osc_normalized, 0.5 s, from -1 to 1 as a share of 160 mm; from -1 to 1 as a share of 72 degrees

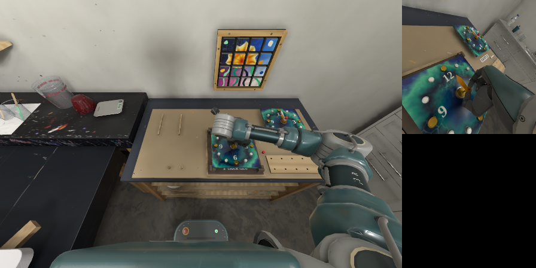R 469 -169 891, 0 1 -100, 37 -93 0, 4, tips 18 33 106, 19 59 108, 6 45 63, -10 42 56, -22 41 51. Base. Head 0 54. Camera 127 -3 1442, 59 0 -81, 0 -100 0

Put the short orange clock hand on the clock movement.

[-0.001, 0.002, -0.039, 0.000, 0.000, 0.000, 1.00, 0.000, 0.000, 0.000, 0.000, 0.000, 0.000, 0.000, 0.000, 0.000, 0.000, 0.000, 0.000, 0.000, 0.000, 0.000, 0.000, 0.000, 0.000, 0.000, 0.000]
